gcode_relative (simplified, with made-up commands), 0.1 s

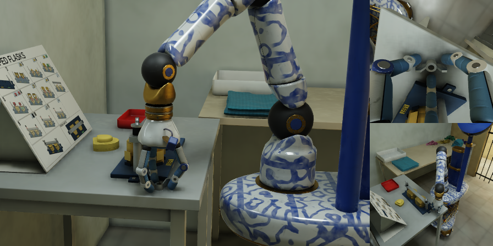R 364 211 15, 0 0 -100, 100 -9 0, 39, tips 0 -27 146, 24 13 146, -25 14 146. Base. Camera 222 1305 420, 8 -97 -24, -100 -8 2

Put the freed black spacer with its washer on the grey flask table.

G91 G1 X0.0 Y0.1 Z6.9 A0.0 B0.0 C0.0 S40.0
